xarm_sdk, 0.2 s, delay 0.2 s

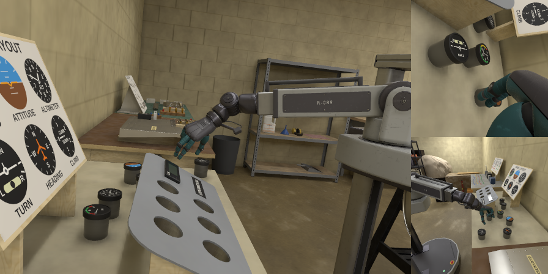R 526 -401 104, 18 -41 -90, 92 38 1, 87, tips 15 -3 122, 24 98 121, 6 99 123, -8 31 78, -18 32 71. Base. Camera 1009 572 368, -48 -86 -18, -88 47 11
arm.set_servo_cartesian([525.5, -400.9, 104.1, 179.6, 26.5, 112.4])
arm.set_gripper_position(796)
arm.move_thumb(15.2, -3.4, 122.1)
arm.move_index(23.8, 98.2, 120.8)
arm.move_middle(6.3, 99.4, 122.9)
arm.move_ring(-8.4, 31.1, 78.3)
arm.move_little(-18.2, 32.3, 70.7)
base.move(0.0, 0.0, 0.0)

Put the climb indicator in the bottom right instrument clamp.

arm.set_servo_cartesian([512.4, -415.8, 109.0, 179.9, 29.9, 112.0])
arm.move_thumb(15.0, -3.6, 122.0)
arm.move_index(23.9, 98.2, 120.7)
arm.move_middle(6.1, 98.8, 122.9)
arm.move_ring(-8.5, 31.0, 78.0)
arm.move_little(-17.6, 32.5, 70.8)
base.move(0.0, -0.1, 0.0)
